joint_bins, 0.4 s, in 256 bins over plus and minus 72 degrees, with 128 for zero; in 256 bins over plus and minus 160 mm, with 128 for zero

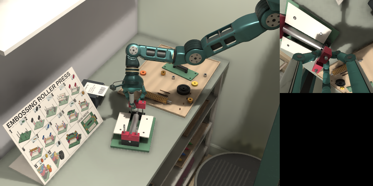R joints -29 50 48 41 -95 104, 511 327 108, -8 -3 -100, 37 -93 0, 22, tips 0 -25 152, 14 8 150, -14 8 151. Torso joints 697. Base. Camera -173 1475 1303, 38 -66 -65, -86 -50 1

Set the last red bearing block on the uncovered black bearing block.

128 128 120 128 134 123 35 127 119 131 130 133 130 125 132 129 128 128 128 128
